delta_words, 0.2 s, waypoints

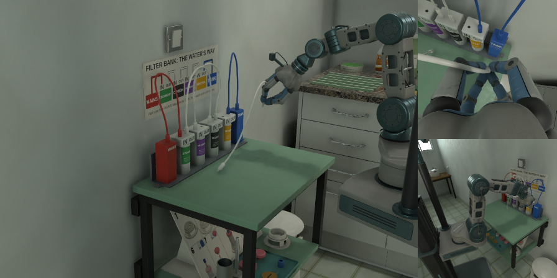R 219 518 1860, -61 77 20, 70 40 59, 6, tips 0 -16 156, 17 0 157, 0 9 156, -8 0 155. Camera 719, 0 34 94, 100 -1 0

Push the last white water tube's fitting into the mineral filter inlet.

R left 55 near 19 tipnear 3 tipright 5 close 6t500525484i461499470m500465471r533500473
